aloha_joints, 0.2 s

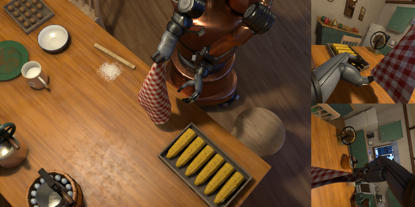R joints 1 11 21 86 108 -72 -137, 513 -281 1322, 1 -44 -90, 93 -33 17, 0, tips 13 37 104, 18 42 106, 3 38 105, -11 38 102. L joints -20 67 10 116 5 -69 50, 487 -179 967, 35 -88 -31, -93 -37 1, 34, tips 13 -16 104, 18 -62 105, 3 -63 105, -11 -63 102. Torso joints 158. Camera 1134 -296 2418, -39 0 -92, 3 100 -1
[-0.349, 1.164, 0.175, 2.027, 0.079, -1.210, 0.879, 0.42, 0.013, -0.016, 0.104, 0.018, -0.062, 0.105, 0.003, -0.063, 0.105, -0.011, -0.063, 0.102, 0.010, 0.200, 0.366, 1.493, 1.886, -1.252, -2.395, 0.00, 0.013, 0.037, 0.104, 0.018, 0.042, 0.106, 0.003, 0.038, 0.105, -0.011, 0.038, 0.102, 0.158]

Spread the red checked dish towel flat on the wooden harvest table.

[-0.349, 1.164, 0.175, 2.027, 0.079, -1.210, 0.879, 0.43, 0.013, -0.015, 0.104, 0.018, -0.063, 0.105, 0.003, -0.064, 0.105, -0.011, -0.064, 0.102, 0.009, 0.204, 0.365, 1.489, 1.883, -1.259, -2.390, 0.00, 0.014, 0.047, 0.100, 0.017, 0.034, 0.103, 0.004, 0.035, 0.104, -0.011, 0.039, 0.102, 0.158]
